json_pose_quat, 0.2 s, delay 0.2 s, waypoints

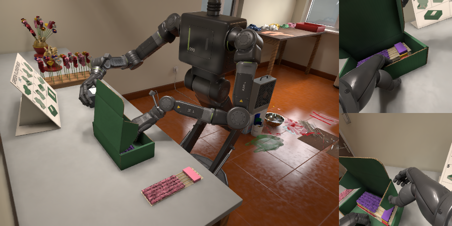R 558 -144 943, 10 75 -65, 99 1 15, 44, tips 15 17 124, 21 76 126, 4 76 125, -13 77 122, -27 79 109. L 439 -27 780, 7 -34 -94, -98 14 -12, 18, tips 15 -30 124, 21 -63 125, 4 -64 125, -12 -61 120, -28 -66 109. Base. Camera 983 744 1439, -61 -62 -50, -73 68 6
{"right": {"position": [0.558, -0.144, 0.943], "rotation": [0.242, -0.618, -0.667, -0.339], "gripper": 0.044, "thumb": [0.015, 0.017, 0.124], "index": [0.021, 0.076, 0.126], "middle": [0.004, 0.076, 0.125], "ring": [-0.013, 0.077, 0.122], "little": [-0.027, 0.079, 0.109]}, "left": {"position": [0.439, -0.027, 0.780], "rotation": [0.087, 0.638, -0.750, 0.154], "gripper": 0.018, "thumb": [0.015, -0.030, 0.124], "index": [0.021, -0.063, 0.125], "middle": [0.004, -0.064, 0.125], "ring": [-0.012, -0.061, 0.120], "little": [-0.028, -0.066, 0.109]}, "base": [0.000, 0.000, 0.000]}

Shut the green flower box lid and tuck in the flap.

{"right": {"position": [0.558, -0.130, 0.943], "rotation": [0.240, -0.620, -0.666, -0.338], "gripper": 0.015, "thumb": [0.017, 0.044, 0.118], "index": [0.021, 0.062, 0.123], "middle": [0.004, 0.069, 0.124], "ring": [-0.013, 0.072, 0.122], "little": [-0.027, 0.074, 0.109]}, "left": {"position": [0.436, -0.026, 0.768], "rotation": [0.101, 0.641, -0.746, 0.151], "index": [0.021, -0.064, 0.126], "ring": [-0.013, -0.066, 0.123], "little": [-0.027, -0.066, 0.109]}}
